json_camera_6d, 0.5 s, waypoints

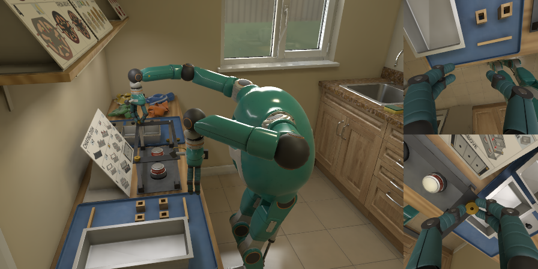R -326 -78 1526, 1 90 43, -83 -23 50, 15, tips 0 -16 145, 12 16 146, -12 15 146. L -20 168 980, 1 91 42, 10 -42 90, 57, tips 0 38 145, 12 -37 147, -12 -37 147. Base. Camera 775, -1 -90 -43
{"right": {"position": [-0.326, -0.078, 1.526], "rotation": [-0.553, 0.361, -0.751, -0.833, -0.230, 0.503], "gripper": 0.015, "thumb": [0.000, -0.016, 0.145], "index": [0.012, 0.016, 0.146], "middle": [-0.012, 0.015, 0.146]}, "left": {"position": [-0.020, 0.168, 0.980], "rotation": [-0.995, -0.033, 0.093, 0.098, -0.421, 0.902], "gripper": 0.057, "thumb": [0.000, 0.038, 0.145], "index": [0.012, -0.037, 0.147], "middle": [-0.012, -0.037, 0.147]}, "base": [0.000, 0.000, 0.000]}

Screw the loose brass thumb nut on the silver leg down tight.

{"right": {"position": [-0.328, -0.077, 1.524], "rotation": [-0.992, -0.045, 0.119, 0.127, -0.424, 0.897], "gripper": 0.001, "thumb": [0.000, 0.012, 0.129], "index": [0.012, -0.007, 0.136], "middle": [-0.012, -0.006, 0.136]}, "left": {"position": [-0.020, 0.168, 0.980], "rotation": [-0.995, -0.033, 0.093, 0.098, -0.421, 0.902], "gripper": 0.058, "thumb": [0.000, 0.038, 0.145], "index": [0.012, -0.038, 0.147], "middle": [-0.012, -0.037, 0.147]}, "base": [0.000, 0.000, 0.000]}
